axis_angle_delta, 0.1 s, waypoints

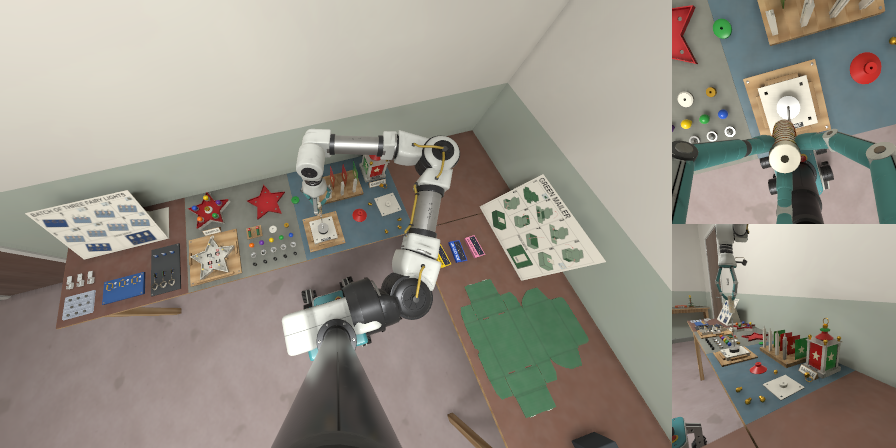R 441 -59 317, 1 1 -100, -72 -70 -2, 22, tips 0 -16 199, 16 9 199, -15 9 199. Base. Camera 37 -23 1142, 35 -10 -93, -28 -96 0

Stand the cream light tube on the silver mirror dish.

position: -0.4 -0.6 -0.9; rotation: -0.60 0.80 0.04 1.3; gripper: 0.8; thumb: 0.0 1.1 -0.3; index: -1.4 -0.8 -0.5; middle: 1.4 -0.9 -0.5
base: 0.0 0.0 0.0
